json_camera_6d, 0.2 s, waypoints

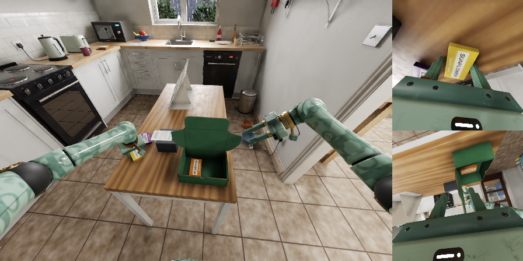R 237 21 564, -76 43 49, -11 66 -74, 50. L -329 123 720, -16 56 81, -80 41 -44, 63. Base. Camera 596, 0 -73 -68
{"right": {"position": [0.237, 0.021, 0.564], "rotation": [0.642, 0.616, 0.457, -0.106, 0.661, -0.743], "gripper": 0.050}, "left": {"position": [-0.329, 0.123, 0.720], "rotation": [0.580, 0.717, -0.387, -0.799, 0.409, -0.440], "gripper": 0.063}, "base": [0.000, 0.000, 0.000]}

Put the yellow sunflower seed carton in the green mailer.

{"right": {"position": [0.237, 0.021, 0.564], "rotation": [0.642, 0.616, 0.456, -0.106, 0.661, -0.743], "gripper": 0.050}, "left": {"position": [-0.330, 0.126, 0.722], "rotation": [0.580, 0.713, -0.394, -0.799, 0.405, -0.444], "gripper": 0.060}, "base": [0.000, 0.000, 0.000]}
